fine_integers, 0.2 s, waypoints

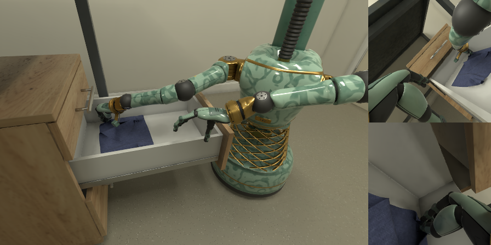R 370 -608 338, -16 -35 -92, 19 -93 32, 0, tips 13 30 104, 19 41 105, 4 41 105. L 422 -171 483, 22 -39 -89, -43 78 -45, 81, tips 13 10 103, 18 -89 104, 3 -89 105. Camera 804 -10 820, -73 -36 -59, -47 88 4
36951,-60840,33812,27716,2248,-2669,0,1251,3007,10446,1861,4054,10497,386,4062,10469,42169,-17054,48325,-7372,28537,-6809,8060,1269,1030,10332,1783,-8901,10427,347,-8949,10526

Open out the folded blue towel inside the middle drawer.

36952,-60833,33813,27719,2244,-2665,1260,1251,2507,10446,1861,5654,10697,386,5362,10569,42167,-17062,48317,-7370,28538,-6806,8060,1269,1030,10332,1783,-8901,10427,347,-8949,10526
